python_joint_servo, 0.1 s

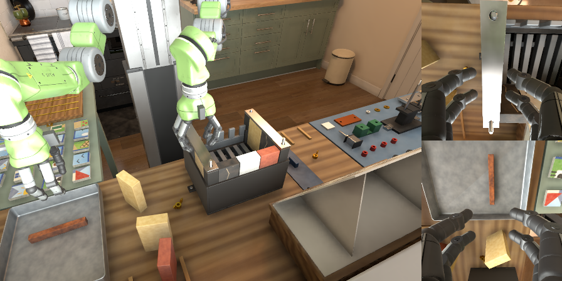R joints 25 1 43 70 118 150 -87, 480 -387 192, 0 0 -100, -100 0 0, 51, tips 18 -34 146, 18 33 146, -18 34 147, -18 -33 146. L joints -29 -3 59 52 128 137 66, 480 -22 194, 0 0 -100, 1 100 0, 43, tips 18 29 146, 18 -30 146, -18 -29 147, -18 30 146. Torso joints 833. Base. Camera 979 -189 631, -71 29 -64, 39 92 -1
right.servo_j([0.440, 0.024, 0.742, 1.218, 2.053, 2.625, -1.527])
right.gripper.move(0.051)
right.move_thumb(0.018, -0.034, 0.146)
right.move_index(0.018, 0.033, 0.146)
right.move_middle(-0.018, 0.034, 0.147)
right.move_ring(-0.018, -0.033, 0.146)
left.servo_j([-0.504, -0.048, 1.026, 0.902, 2.229, 2.398, 1.152])
left.gripper.move(0.043)
left.move_thumb(0.018, 0.029, 0.146)
left.move_index(0.018, -0.030, 0.146)
left.move_middle(-0.018, -0.029, 0.147)
left.move_ring(-0.018, 0.030, 0.146)
torso.move(0.833)
base.move(0.000, 0.000, 0.000)

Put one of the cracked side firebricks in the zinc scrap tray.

right.move_middle(-0.018, 0.033, 0.147)
right.move_ring(-0.018, -0.034, 0.147)
left.servo_j([-0.501, -0.041, 0.979, 0.918, 2.267, 2.355, 1.181])
left.gripper.move(0.035)
left.move_thumb(0.018, 0.028, 0.146)
left.move_index(0.018, -0.028, 0.146)
left.move_middle(-0.018, -0.026, 0.147)
left.move_ring(-0.018, 0.028, 0.146)
